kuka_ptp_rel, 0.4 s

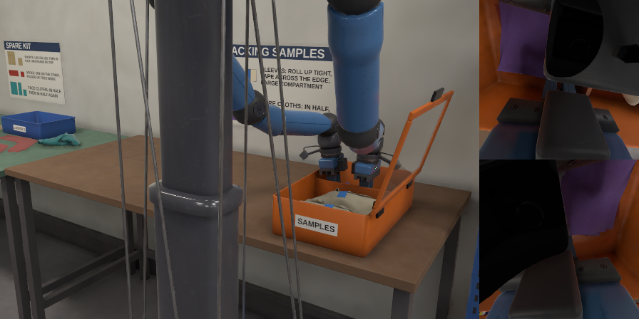R joints -12 27 58 1 -85 -77, 583 -106 44, 1 2 -100, 100 -2 1, 13. L joints -21 32 49 8 -77 -71, 586 -8 44, 3 -15 -99, -100 0 -3, 14. Torso joints 792. Base. Camera -805 -543 560, 81 52 -27, 54 -84 0

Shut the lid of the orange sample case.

R: PTP_REL {A1 0.11, A2 -0.05, A3 1.73, A4 0.27, A5 -2.76, A6 -0.07}
L: PTP_REL {A1 0.05, A2 -0.28, A3 2.06, A4 0.53, A5 -2.71, A6 0.26}
